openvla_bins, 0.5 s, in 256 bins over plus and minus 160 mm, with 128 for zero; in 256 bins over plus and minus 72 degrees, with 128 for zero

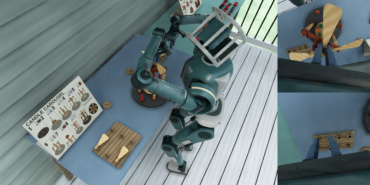R 252 -354 1646, 0 62 78, -45 70 -55, 28. L 104 -188 1322, -3 59 81, -89 35 -29, 11. Base. Camera 1249, 0 -62 -78

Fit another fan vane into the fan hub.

128 128 128 128 128 128 65 128 136 138 127 129 127 1 128 128 128
